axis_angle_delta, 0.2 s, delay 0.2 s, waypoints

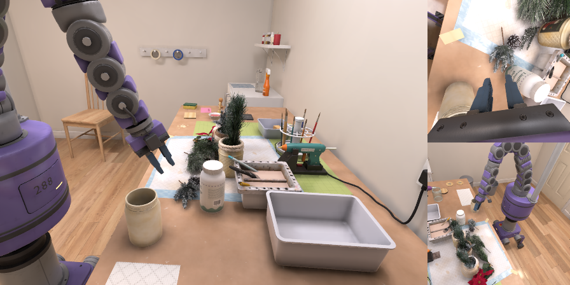R 488 54 143, 36 18 -92, 70 59 39, 28. Base. Camera 657 -511 473, -5 91 -41, 100 6 2

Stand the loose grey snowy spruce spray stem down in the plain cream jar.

position: 1.3 2.1 -3.4; rotation: 0.47 -0.85 -0.22 7.4
base: 0.0 0.0 0.0
